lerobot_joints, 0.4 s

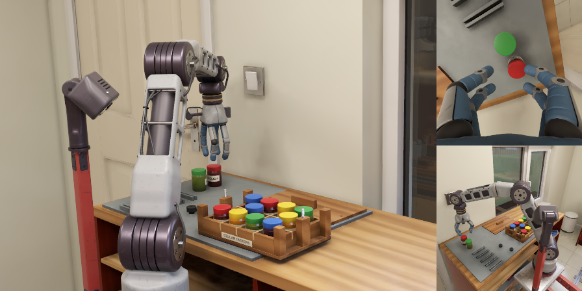R joints -40 23 82 0 75 -32, 760 370 113, 0 -1 -100, 30 95 -1, 52, tips 18 -34 147, 18 34 147, -18 34 147, -18 -34 146. Torso joints 246. Base. Camera -418 -1314 601, 56 80 -22, 81 -59 -5
{"j1.pos": -40.2, "j2.pos": 23.0, "j3.pos": 81.7, "j4.pos": -0.5, "j5.pos": 75.5, "j6.pos": -32.3, "grip.pos": 41, "thumb_x.pos": 18.3, "thumb_y.pos": -33.9, "thumb_z.pos": 146.6, "index_x.pos": 18.4, "index_y.pos": 33.8, "index_z.pos": 146.7, "middle_x.pos": -18.4, "middle_y.pos": 34.1, "middle_z.pos": 146.8, "ring_x.pos": -18.4, "ring_y.pos": -34.4, "ring_z.pos": 146.3, "t1.pos": 245.8, "forward.pos": 0.0, "left.pos": 0.0, "turn_left.pos": 0.0}

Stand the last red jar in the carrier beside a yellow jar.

{"j1.pos": -41.1, "j2.pos": 25.5, "j3.pos": 80.9, "j4.pos": -0.3, "j5.pos": 73.4, "j6.pos": -33.6, "grip.pos": 41, "thumb_x.pos": 18.2, "thumb_y.pos": -34.2, "thumb_z.pos": 146.7, "index_x.pos": 18.4, "index_y.pos": 33.7, "index_z.pos": 146.7, "middle_x.pos": -18.4, "middle_y.pos": 34.9, "middle_z.pos": 146.4, "ring_x.pos": -18.4, "ring_y.pos": -34.4, "ring_z.pos": 146.4, "t1.pos": 245.8, "forward.pos": 0.3, "left.pos": 0.0, "turn_left.pos": 0.0}
